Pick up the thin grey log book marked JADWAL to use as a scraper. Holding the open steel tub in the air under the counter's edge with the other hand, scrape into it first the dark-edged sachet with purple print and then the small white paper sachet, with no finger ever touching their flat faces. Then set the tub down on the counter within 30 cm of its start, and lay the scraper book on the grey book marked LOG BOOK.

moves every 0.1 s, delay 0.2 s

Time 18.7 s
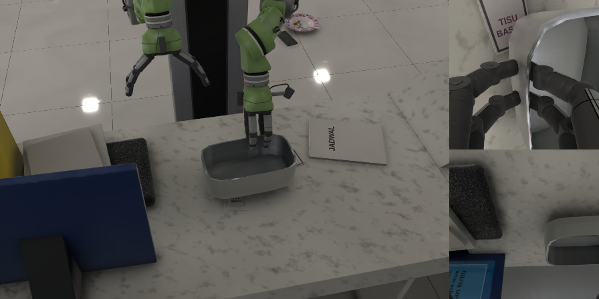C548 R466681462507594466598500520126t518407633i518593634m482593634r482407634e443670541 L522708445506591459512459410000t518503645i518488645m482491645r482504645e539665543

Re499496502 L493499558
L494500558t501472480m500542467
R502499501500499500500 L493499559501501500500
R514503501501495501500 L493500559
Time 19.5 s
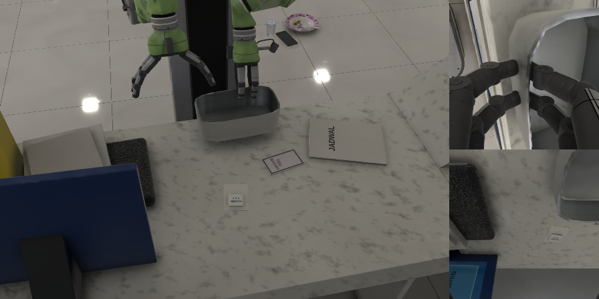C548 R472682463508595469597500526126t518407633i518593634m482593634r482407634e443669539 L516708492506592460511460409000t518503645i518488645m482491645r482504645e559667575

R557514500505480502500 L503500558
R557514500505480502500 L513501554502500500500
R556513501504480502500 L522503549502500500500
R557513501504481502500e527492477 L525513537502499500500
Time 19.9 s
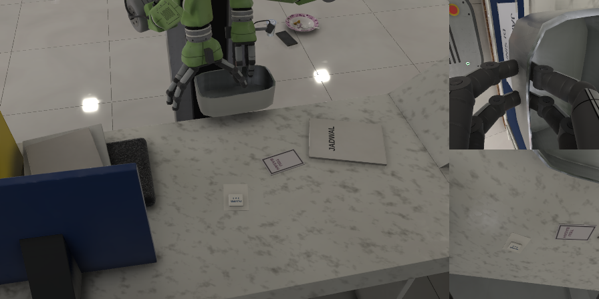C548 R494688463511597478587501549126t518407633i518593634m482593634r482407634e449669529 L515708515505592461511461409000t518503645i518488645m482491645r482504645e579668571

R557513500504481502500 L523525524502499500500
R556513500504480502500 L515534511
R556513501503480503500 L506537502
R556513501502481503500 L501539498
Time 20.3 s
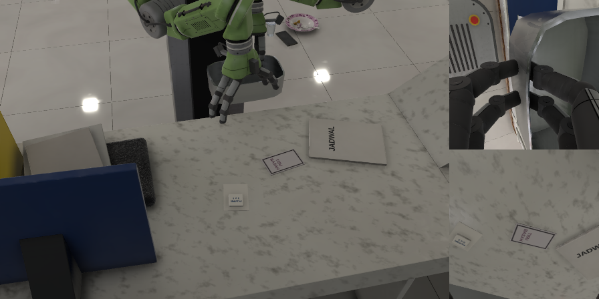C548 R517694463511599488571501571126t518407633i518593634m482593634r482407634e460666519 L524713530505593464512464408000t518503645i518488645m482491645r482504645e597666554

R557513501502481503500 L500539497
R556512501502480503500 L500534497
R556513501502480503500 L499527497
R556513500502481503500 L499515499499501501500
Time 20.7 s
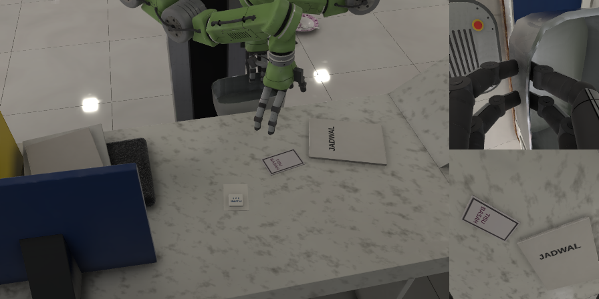C548 R540700463508600495549501587126t518407633i518593634m482593634r482407634e477663510 L526729530506593465512464407000t518503645i518488645m482491645r482504645e599669557

R553512500501482503500 L499504500
R544509500500485503500
R532507501500489502500
R516503501500494500500
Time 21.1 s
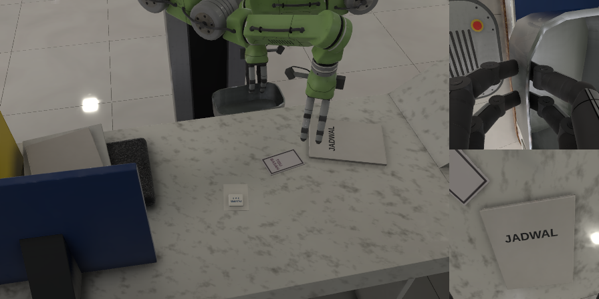C548 R563705463501600500524500597126t518407633i518593634m482593634r482407634e496654503 L526737529505593465511464407000t518503645i518488645m482491645r482504645e599670559

R505500500
hold
hold
hold
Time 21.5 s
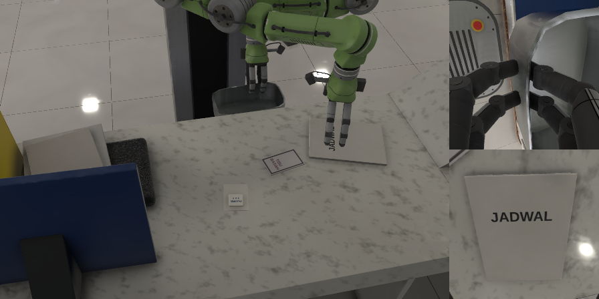C548 R572707464499600500513500599126t518407633i518593634m482593634r482407634e505649501 L526737530505593465511464407000t518503645i518488645m482491645r482504645e599670559

hold
hold
R498499500 L498498499
hold
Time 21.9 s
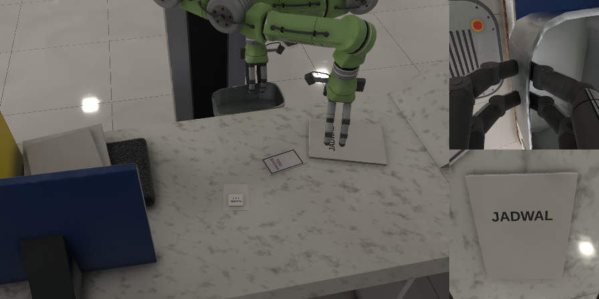C548 R572707463499600500513500599126t518407633i518593634m482593634r482407634e505649501 L526737530505593465511465407000t518503645i518488645m482491645r482504645e599670559

hold
L499499500
hold
R499504500 Lt501472481i499541470m499542466r499460466
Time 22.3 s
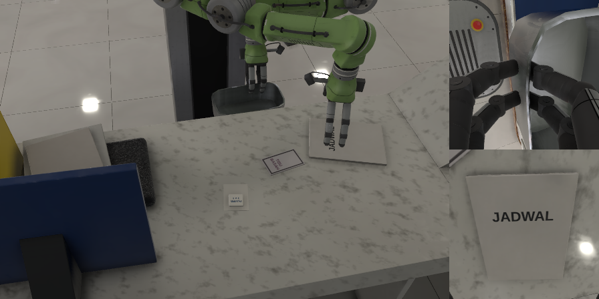C548 R571707463499600500513500599126t518407633i518593634m482593634r482407634e504649501 L526737529505593465512465407000t518503645i518488645m482491645r482504645e598670560

R499513500
R498523500
R498530500
R498529499
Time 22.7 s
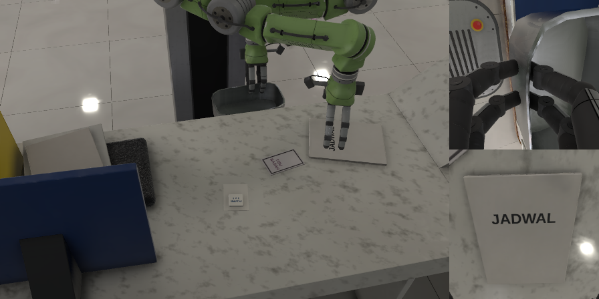C548 R572711463499600500513500599126t518407633i518593634m482593634r482407634e505650501 L526737529505593465511465407000t518503645i518488644m482491645r482504645e598670560

R499524499
R499518500
R499515501
R499510501
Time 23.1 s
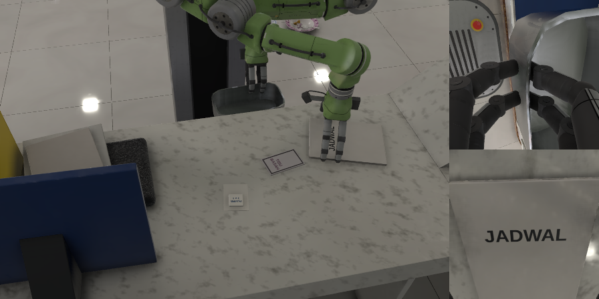C548 R571722462499600500513500599126t518407633i518593634m482593634r482407634e505653501 L526737529505593465511465407000t518503645i518488644m482491645r482504645e598670560

hold
hold
hold
hold
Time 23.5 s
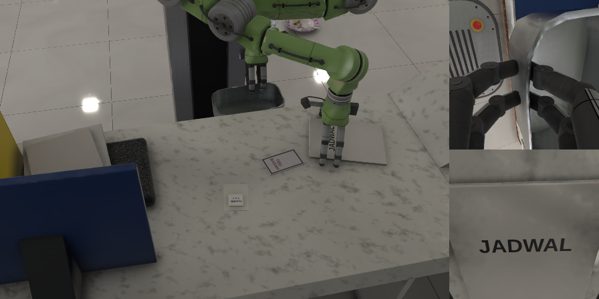C548 R571726463499600500513500599126t518407633i518593634m482593634r482407634e505654500 L526737529505593465511465407000t518503645i518488644m482491645r482504645e598670560

Rt500505505i500494505m500494505r500506505
Rt500511508i500488508m500488508r500512508
Rt500513509i500488508m500488508r500512508
Rt500513508i500487508m500487508r500513508
R498502502t500511507i500488507m500488507r500512507
Rt500502500i500496501m500496501r500503501
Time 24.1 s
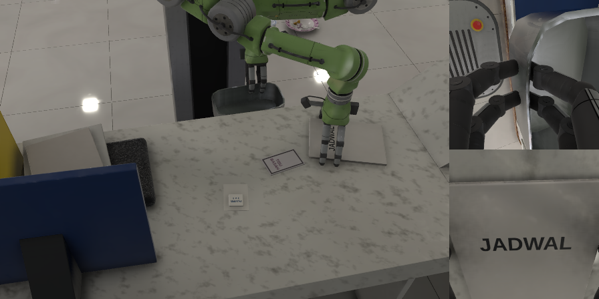C548 R572725462500600500513500599126t518415640i518585640m482585640r482415640e505654500 L526737529505593465511464407000t518503645i518488644m482491645r482504645e598670560

Rt500507501i500487504m500487504r500512504
Rt500514504i500477507m500477507r500523507
Rt500517506i500473508m500473508r500528508
hold
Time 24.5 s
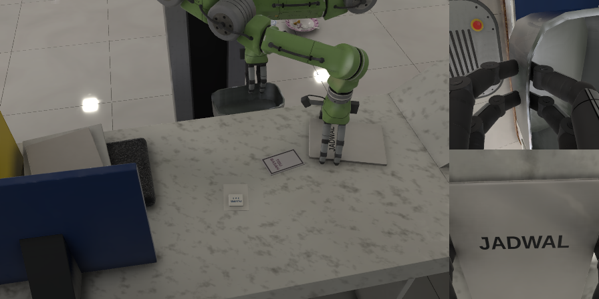C548 R572725463500600500513500599126t518418642i518582642m482582642r482418642e505654501 L526737529505593465511464407000t518503645i518488644m482491645r482504645e598670560

Rr500527508
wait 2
R497495500500501500500 Li499541470m499543465
R495486498500502499500
R494478493500505498500
R492476489499508497500
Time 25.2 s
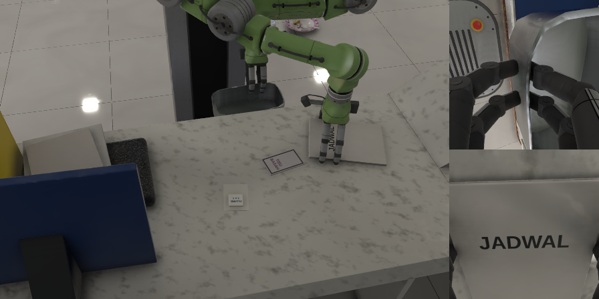C548 R571724462500600500514500599126t518419642i518580642m482580642r482419642e505654501 L526737529505593465511465407000t518503645i518488644m482491645r482504645e598670560

R489483484499513496500
R486491479498516494500
R485497475498518494500
R485498475498518494500
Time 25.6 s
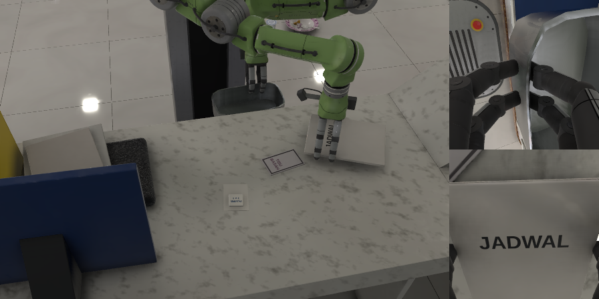C548 R568717457504600499528500596126t518419642i518580642m482580642r482419642e501655500 L526737529505593465511464407000t518503645i518488644m482491645r482504645e598670560

R485498476497518494500
R485497476496518494500
R485498476496518494500 Lt501473482i499541470m499543465r499460466
R485497476496517495500
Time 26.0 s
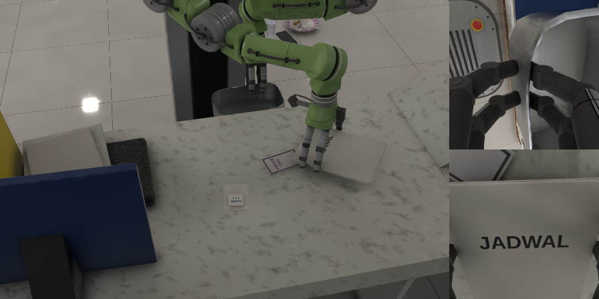C548 R562716446512599493551500586126t518419642i518580642m482580642r482419642e494660498 L526737529505594465511465407000t518503645i518488644m482491645r482504645e598670560

R485498476496517495500
R485498476495518495500
R485499476495518496500
R486497477494518496500
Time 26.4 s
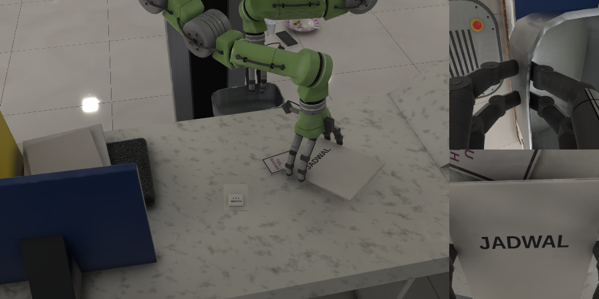C548 R557716436516597484571500570126t518419642i518580642m482580642r482419642e490664496 L526737529505593465511465407000t518503645i518489644m482491645r482504645e598670560

R486497477494517496500
R487498479494516497500
R489498482495513498500t500517506m500475508
R491498487496510498500
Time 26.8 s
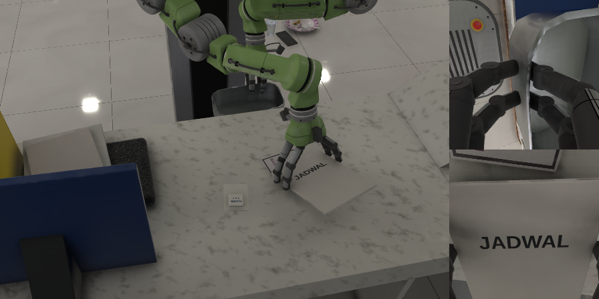C548 R551715426516595473586500550126t518419642i518580642m482580642r482419642e486666496 L526737529505593465511465407000t518503645i518489644m482491645r482504645e599670560

R494499493498506499500
hold
hold
hold
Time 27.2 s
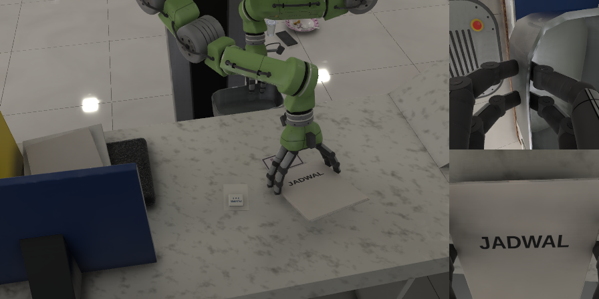C548 R549715420514594467592500539126t518419642i518580642m482580642r482420642e485667495 L526737529505593465511465407000t518503645i518489644m482491645r482504645e599670560

hold
R499504502
R499510503
R498514504
R497513505
R493508514
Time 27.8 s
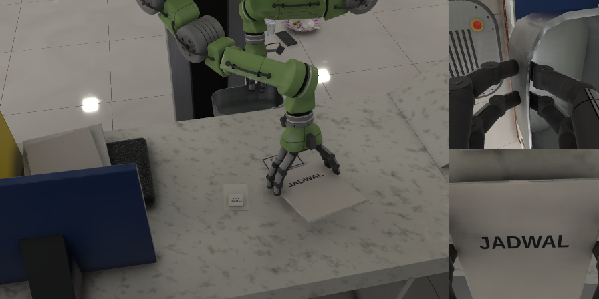C548 R549717421513594467592501539126t518419642i518580642m482580642r482420642e485667495 L526737529505593465511465407000t518503645i518489644m482491645r482504645e599670560

R488502525
R484500535500500500500
R483500538
R482501539501500500500
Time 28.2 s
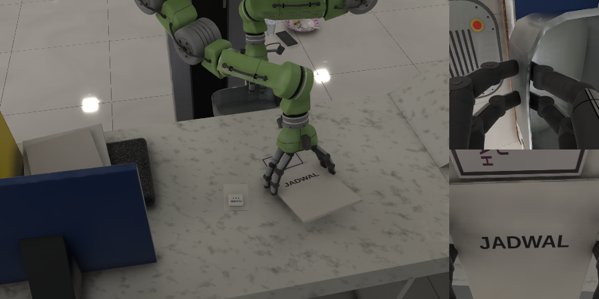C548 R546721426514594467592500539126t518419642i518580642m482580642r482420642e482672499 L526737529505594465511465407000t518503645i518489644m482491645r482504645e599670560

R482501538
R483501539501500501500
R483500539
R483500539501500500500 Li499541470m499543464r499460465
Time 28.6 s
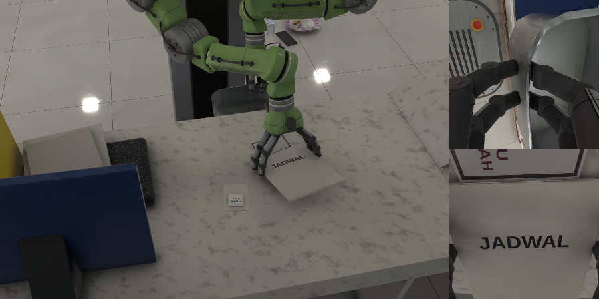C548 R540721441514594468592500539126t518419642i518580642m482580642r482420642e474678510 L526737529505594465511465407000t518503645i518489644m482491645r482504645e599670560

R482501539501500500500 Li499541470m499543464r499460465
R482501538 Li499541470m499543464r499460465
R483500537501500501500 Lt502473482i499541470m499543464r499460465
R485500534 Li499541470m499543464r499460465
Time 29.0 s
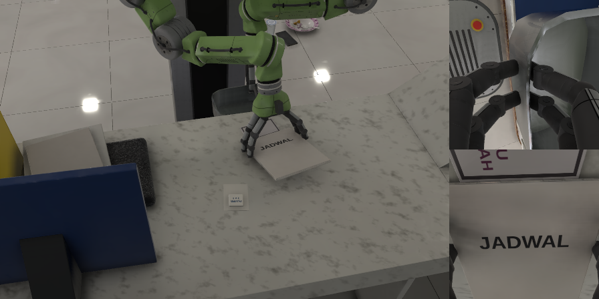C548 R533721457513594469592500540126t518419642i518580642m482580642r482420642e465683520 L526737529505594465511465407000t518503645i518489644m482491645r482504645e599670560

R486500531 Li499541470m499543464r499460465
R487501528 Lt501473482i499541470m499543464r499460465
R488500526 Li499541470m499543464r499460465
R489500524 Li499541470m499543464r499460465
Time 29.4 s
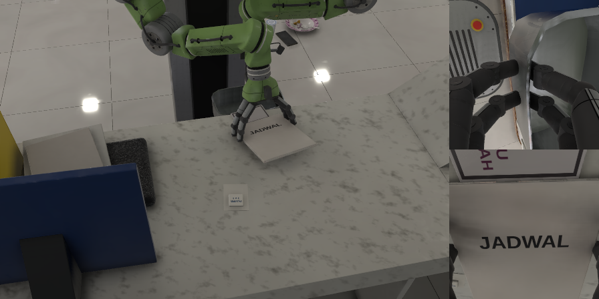C548 R527721470513595470592500540126t518419642i518580642m482580642r482420642e456684528 L526737529505593465511465407000t519503645i518489644m482491645r482504645e599670560

R490498520 Li499541470m499543464r499460465
R494489508 Li499541470m499543464r499460465
R497481493500501500500 L497498499i499541470m499543464r499460465
R498482472500502499500t500518506m500476507r500526508 L487498497i499541470m499543464r499460465
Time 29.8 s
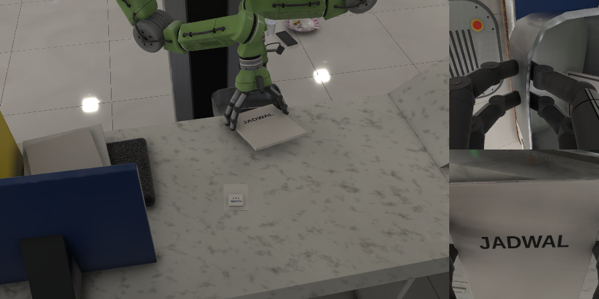C548 R523721480513595470592500539126t518419642i518580642m482580642r482420642e450685532 L526737529505593465511464407000t519503645i518489644m482491645r482504645e599670560

R495491457499503500500 L474498495i499541470m499543464r499460465e476521502
R494497448499503500500e517494482 L464497493i499541470m499543464r499460465e466527500
R493498447499503500500 L462497492i499541470m499543464r499460465e462525498
R493498446499504499500 L464497493i499541470m499543464r499460465e465519496
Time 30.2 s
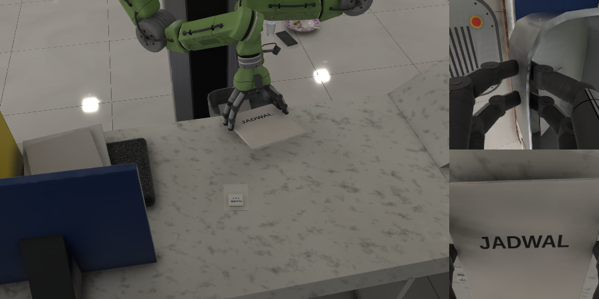C548 R522715471512595470593500537126t518420642i518580642m482580642r482420642e454684529 L521737528505594465511465407000t519503645i518489644m482491645r482504645e594674561

R493499447498504499500 L471498495i499541470m499543464r499460465e471515496
R494499447498504500500 L483498497i499541470m499543464r499460466
R494498447498503500500 L494498499
R494498447498503500500 L499498501
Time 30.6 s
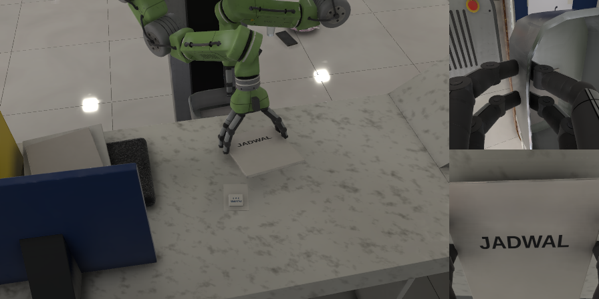C548 R519715449511594469595500533126t518420642i518580642m482580642r482420642e460681520 L507737525505594465511465407000t518503645i518489644m482491645r482504645e580683560

R494498448498503499500
R494498447498504499500
R494498447498504499500
R494498447499504500500
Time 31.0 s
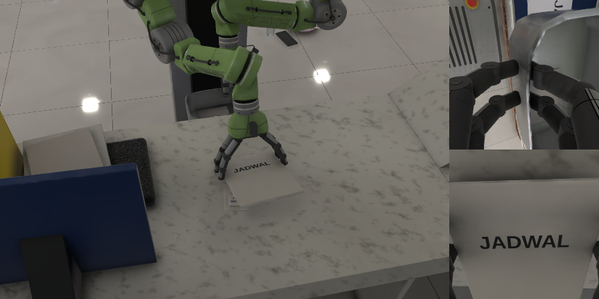C548 R517715427509594468596500529126t518420642i518580642m482580642r482420642e466678507 L506736525505593465511464407000t518503645i518489644m482491645r482504645e578683560

R494498447499503500500
R494498448498503499500
R494498451498503499500
R495497460498503500500
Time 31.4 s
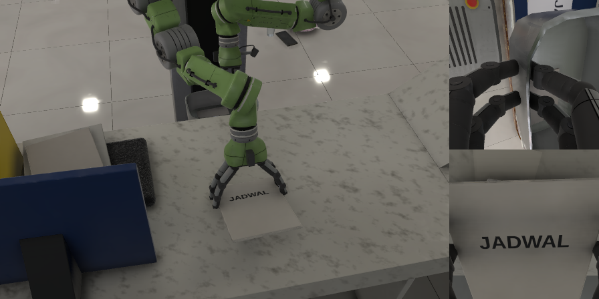C548 R514715405508594467597500524126t518420642i518580642m482580642r482420642e471671491 L506736525505593465511464407000t518503645i518489644m482491645r482504645e578683559

R497497471
R499498485499501499500
R500498496499501499500
hold
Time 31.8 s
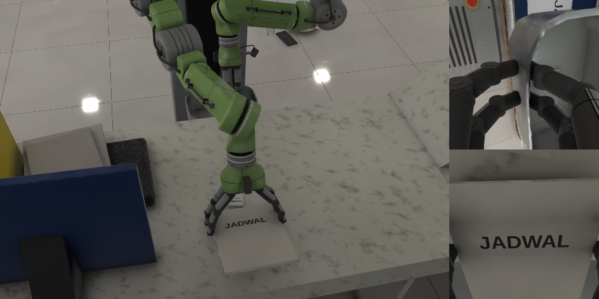C548 R512715388506594466598501520126t518420642i518580642m482580642r482420642e473662479 L506736525505593465511465407000t518503645i518489644m482491645r482504645e578683559

hold
hold
hold
R499505502
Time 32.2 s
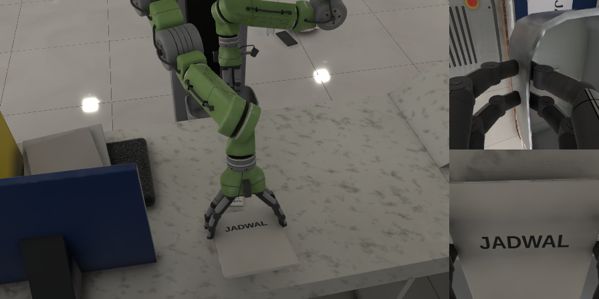C548 R512715387507594465598500519126t518420642i518580642m482580642r482420642e473661478 L506736525505593465511465407000t518503645i518489644m482491645r482504645e578683559

R499511503
R499514504
R499512505
R496507515
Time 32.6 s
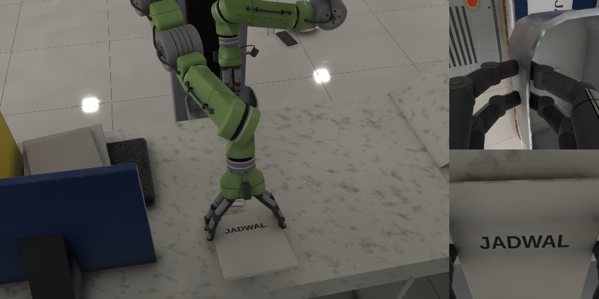C548 R512718387507594465598500519126t518420642i518580642m482580642r482420642e473662478 L506736525505594465511465407000t518503645i518489644m482491645r482504645e578683559

R494502527
R492500537
R492500540500500500500
R491501541501500500500
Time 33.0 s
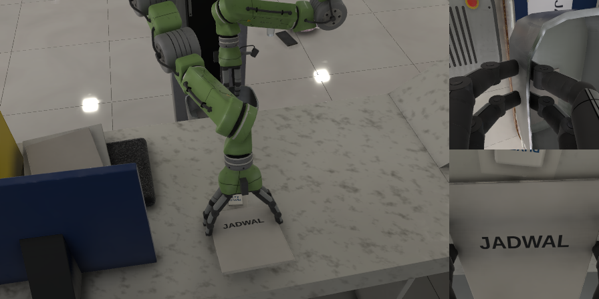C548 R511721394507593465598500519126t518420642i518580642m482580642r482420642e471667483 L506736525505594465511465407000t518503645i518489644m482491645r482504645e578683559

R491501541
R491501541
R492501541501500500500t500519506m500477507r500525507
R491501541
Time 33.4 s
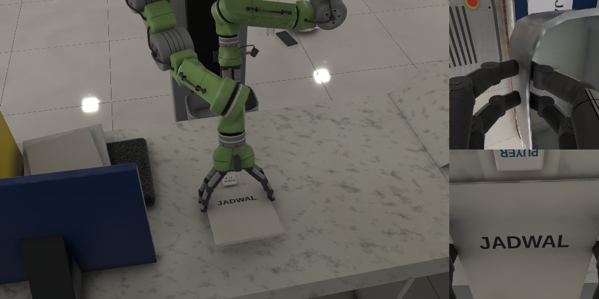C548 R507721411507594465598500519126t518420642i518580642m482580642r482420642e466676496 L506736525505594465511465407000t518503645i518489644m482491645r482504645e578683560

R492500542
R492500542501500500500
R491501541
R491501541
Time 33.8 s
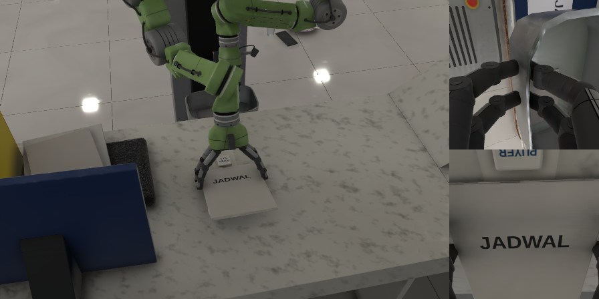C548 R504721427507594466598500519126t518420642i518581642m482581642r482420642e461681509 L506736525505594465511465407000t518503645i518489644m482491645r482504645e578683560

R491501541501500500500
R492501541
R491500541
R491501541
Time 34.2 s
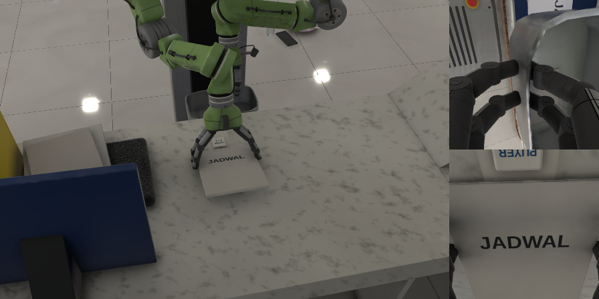C548 R501721443506594467598500520126t518420642i518581642m482581642r482420643e454684522 L506736525505594465511465407000t518503645i518489644m482491645r482504645e578683560

R492501540501500500500
R493500536
R493500533
R493500529
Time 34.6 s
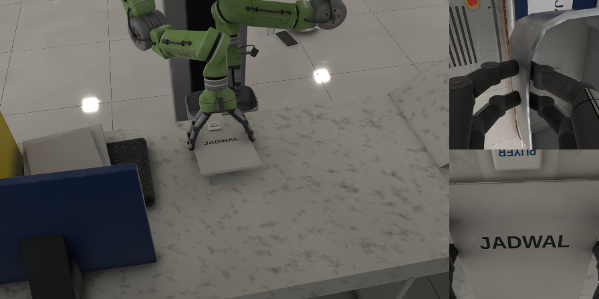C548 R498721459506594468598500520126t518420642i518581642m482581642r482420643e446685533 L506736525505594465511465407000t518503645i518489644m482491645r482504645e578683560

R494500527
R495500525
R496500522
R497500514
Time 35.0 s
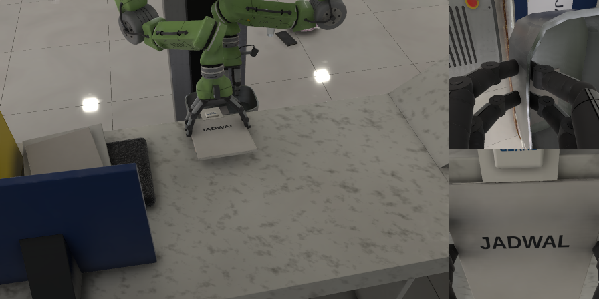C548 R495721471506595468598500520126t518420643i518581642m482581642r482420643e439685540 L506736525505593465511465407000t518503645i518489644m482491645r482504645e578683560

hold
Ri500473508r500523507
hold
hold
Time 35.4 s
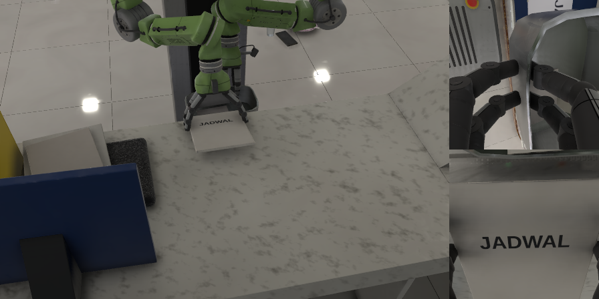C548 R494721476506595468598500520126t518420643i518581642m482581642r482420642e434684543 L506736525505593465511464407000t518503645i518489644m482491645r482504645e578683560

hold
R500500500
R501500501
hold
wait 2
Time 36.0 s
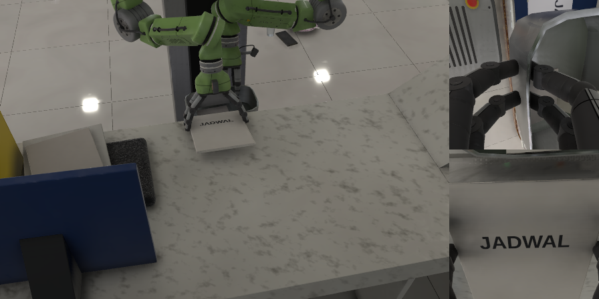C548 R495721476506595468598500520126t518420643i518581642m482581642r482420642e435684543 L506736525505593465511464407000t518503645i518489644m482491645r482504645e578683560

R494493488503499500500
R489486476506499501500 L499497500
R484478463508498502500 L499486501t501474483i499541470m499543464r499460466
R481474457510498503500e531482465 L499472503e500500498
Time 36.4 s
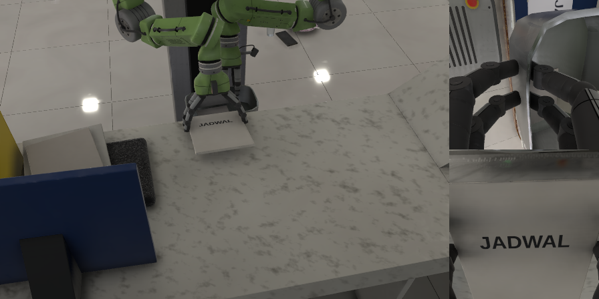C548 R493720473506596471598500520126t518420643i518581642m482581642r482420642e436684543 L506736525505593465511464407000t518503645i518489644m482491645r482504645e578683560

R478472453511498503500 L499461504
R476473454511497503500 L499456504
R471475458510497503500 L499454503
R464477462509496503500 L500455499
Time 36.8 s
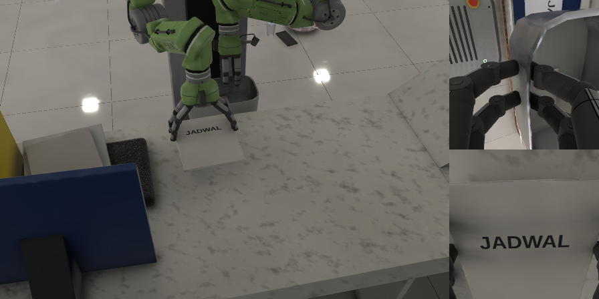C548 R485710456503599486597500523126t518420643i518581642m482581642r482420642e448678530 L506725526504594465511465407000t518504645i518489644m482491645r482504645e577683559

R456483470507496502500e502483479 L503465482498500500500e490487513
R450488478504496502500 L507477464
R446493487502496502500 L510489453497499500500
R444496493501496501500 L512496449
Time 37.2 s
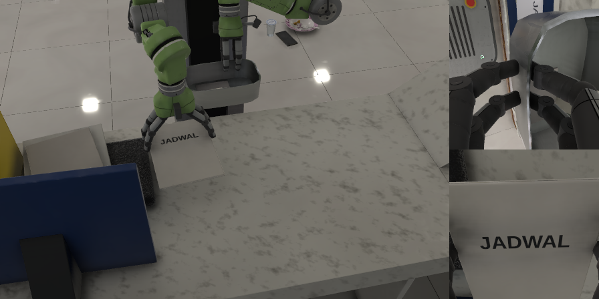C548 R470702441501600498596499528126t518420643i518581642m482581642r482420642e451667513 L506709522504593465511464407000t518504645i518489644m482492645r482504645e574679560

R443499497500496501500 L512499446497500499500
R442500497499496501500 L512499445
R443500497499496501500 L512498446497500500500
R443500497500497501500 L512498446496500500500
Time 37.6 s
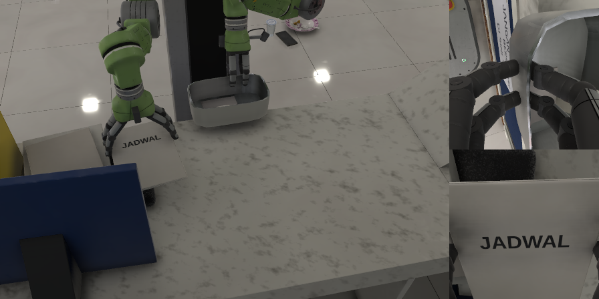C548 R447701438501600500594499534126t518420643i518581642m482581642r482420642e446663511 L511708500505593464511463408000t518504645i518489644m482491645r482504645e562682570

R443500497500497501500 L512498446
R444500497499496501500 L512498447497500500500
R445500498499496501500 L512498447497500500500
R447499498499497501500 L512498447
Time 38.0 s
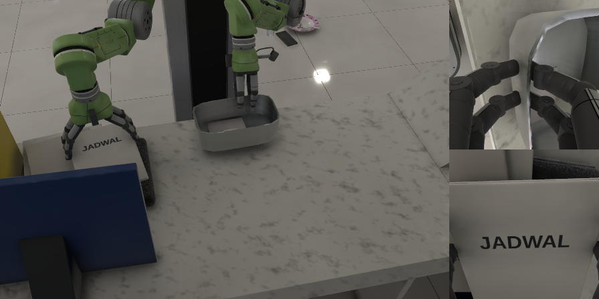C548 R423701437501600501592499538126t518420643i518581642m482581642r482420642e440662509 L516709478506592462511462408000t518504645i518489644m482491645r482504645e548685564

R456498499499497501500 L512498446497500500500
R468498499 L512498446496500500500
R483498500 L512498447
L512500451
